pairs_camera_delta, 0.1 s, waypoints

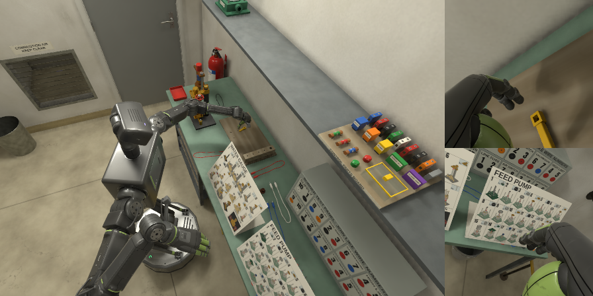R -115 353 867, -5 60 80, 100 7 1, 96, tips 15 -12 123, 21 106 124, 4 106 125, -13 107 122, -28 104 102. L 150 -167 1674, -17 48 86, -76 49 -42, 71, tips 15 -3 124, 24 -89 126, 6 -90 125, -10 -40 66, -21 -39 60. Base. Camera 2114, 4 -60 -80

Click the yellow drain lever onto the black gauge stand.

R: position x=+0 y=+0 z=+0 rotation rx=+0.3 ry=+0.5 rz=+0.1 thumb thumb_x=+0 thumb_y=+0 thumb_z=+0 | L: position x=+0 y=+19 z=+22 rotation rx=+0.0 ry=+0.2 rz=-0.1 grip=-1 thumb thumb_x=+0 thumb_y=+0 thumb_z=+0 index index_x=+0 index_y=+0 index_z=+0 middle middle_x=+0 middle_y=+0 middle_z=+0 ring ring_x=+0 ring_y=-1 ring_z=-2 little little_x=+0 little_y=+0 little_z=+0 | base forward=+0 left=+0 turn_left=+0.0
